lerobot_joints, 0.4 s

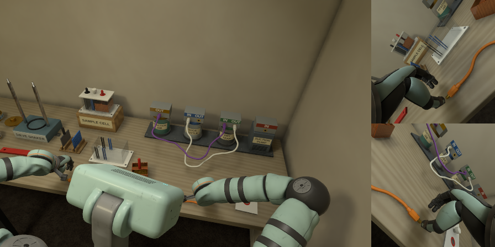R joints 131 62 -118 125 73 -72 120, 545 -149 54, 5 -12 -99, 100 5 5, 30, tips 13 18 104, 20 61 106, 5 60 105. L joints 75 109 -70 123 72 -53 71, 520 411 55, 4 12 -99, -100 -5 -5, 30, tips 13 -18 105, 20 -61 105, 6 -61 105. Torso joints 112. Base. Camera -27 -133 850, 77 11 -62, 20 -98 7
{"right_j1.pos": 130.6, "right_j2.pos": 62.0, "right_j3.pos": -118.3, "right_j4.pos": 125.1, "right_j5.pos": 72.8, "right_j6.pos": -71.8, "right_j7.pos": 120.1, "right_grip.pos": 37, "right_thumb_x.pos": 12.9, "right_thumb_y.pos": 18.0, "right_thumb_z.pos": 104.2, "right_index_x.pos": 19.8, "right_index_y.pos": 60.5, "right_index_z.pos": 105.5, "right_middle_x.pos": 5.1, "right_middle_y.pos": 60.5, "right_middle_z.pos": 105.4, "left_j1.pos": 75.0, "left_j2.pos": 109.1, "left_j3.pos": -70.4, "left_j4.pos": 123.5, "left_j5.pos": 71.7, "left_j6.pos": -53.2, "left_j7.pos": 71.0, "left_grip.pos": 37, "left_thumb_x.pos": 12.8, "left_thumb_y.pos": -18.2, "left_thumb_z.pos": 104.5, "left_index_x.pos": 19.7, "left_index_y.pos": -60.5, "left_index_z.pos": 105.3, "left_middle_x.pos": 5.7, "left_middle_y.pos": -60.6, "left_middle_z.pos": 105.2, "t1.pos": 112.4, "forward.pos": 0.0, "left.pos": 0.0, "turn_left.pos": 0.0}

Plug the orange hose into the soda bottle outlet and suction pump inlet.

{"right_j1.pos": 128.0, "right_j2.pos": 57.2, "right_j3.pos": -117.6, "right_j4.pos": 123.5, "right_j5.pos": 71.4, "right_j6.pos": -73.3, "right_j7.pos": 124.6, "right_grip.pos": 32, "right_thumb_x.pos": 12.9, "right_thumb_y.pos": 21.0, "right_thumb_z.pos": 103.7, "right_index_x.pos": 19.8, "right_index_y.pos": 58.5, "right_index_z.pos": 105.5, "right_middle_x.pos": 5.1, "right_middle_y.pos": 58.5, "right_middle_z.pos": 104.9, "left_j1.pos": 73.6, "left_j2.pos": 105.4, "left_j3.pos": -70.7, "left_j4.pos": 124.9, "left_j5.pos": 66.4, "left_j6.pos": -55.9, "left_j7.pos": 77.8, "left_grip.pos": 32, "left_thumb_x.pos": 12.7, "left_thumb_y.pos": -21.2, "left_thumb_z.pos": 104.5, "left_index_x.pos": 19.6, "left_index_y.pos": -58.5, "left_index_z.pos": 105.3, "left_middle_x.pos": 5.7, "left_middle_y.pos": -58.6, "left_middle_z.pos": 105.2, "t1.pos": 112.4, "forward.pos": -0.1, "left.pos": -0.1, "turn_left.pos": 0.0}
